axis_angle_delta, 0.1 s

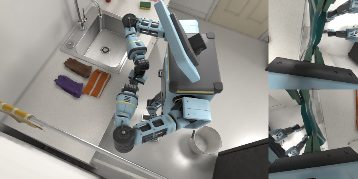R 249 -29 980, 12 21 -97, 94 -34 5, 3. L 287 84 979, 1 -9 -100, -94 35 -4, 10. Base. Camera 312 568 2173, -5 -43 -90, -100 -5 7

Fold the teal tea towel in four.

right position: 0.0 0.0 0.0; gripper: 0.0
left gripper: 0.6
base: 0.0 0.0 0.0
